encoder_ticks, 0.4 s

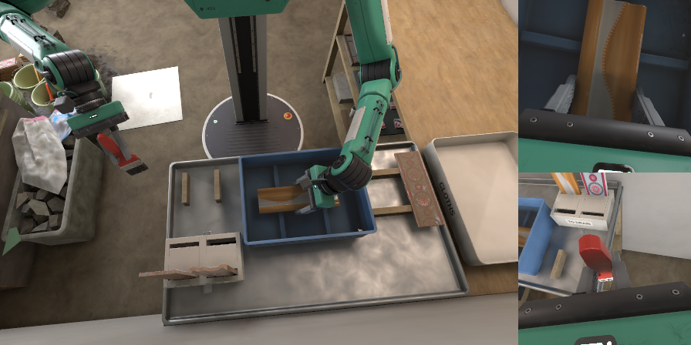R joints 0 70 -13 136 44 -55 33, 499 -314 999, 67 26 -69, 35 -94 -1, 19. L joints 26 24 -31 90 60 -84 121, 576 125 801, 0 -52 -85, -100 -1 0, 75. Torso joints 698. Base. Camera 815 12 1570, -40 0 -92, 7 100 -3
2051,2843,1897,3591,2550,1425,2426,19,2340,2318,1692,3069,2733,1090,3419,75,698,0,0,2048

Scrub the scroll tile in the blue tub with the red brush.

2050,2845,1898,3591,2550,1427,2426,0,2333,2341,1708,3071,2752,1085,3399,64,698,0,0,2048
